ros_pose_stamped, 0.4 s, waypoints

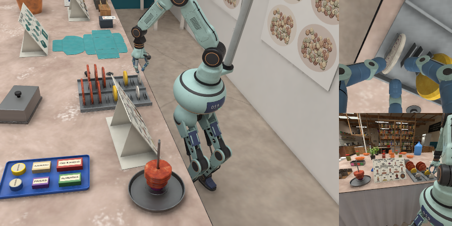R -395 -276 103, 0 0 -100, -35 -94 0, 28, tips 0 -23 146, 19 11 146, -19 11 146. Base. Camera 1196 -1258 1060, -65 51 -56, 58 81 6
pose: {position: {x: -0.3952, y: -0.2762, z: 0.1028}, orientation: {x: -0.984, y: 0.178, z: -0.001, w: 0.000}}
gripper: {position: 0.0283}
thumb: {thumb_x: 0.0000, thumb_y: -0.0226, thumb_z: 0.1460}
index: {index_x: 0.0189, index_y: 0.0106, index_z: 0.1461}
middle: {middle_x: -0.0193, middle_y: 0.0110, middle_z: 0.1463}
base: {forward: 0.0000, left: 0.0000, turn_left: 0.000}

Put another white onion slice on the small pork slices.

pose: {position: {x: -0.3988, y: -0.2766, z: 0.0681}, orientation: {x: -0.984, y: 0.178, z: 0.003, w: 0.002}}
gripper: {position: 0.0287}
index: {index_x: 0.0182, index_y: 0.0107, index_z: 0.1459}
middle: {middle_x: -0.0186, middle_y: 0.0109, middle_z: 0.1463}
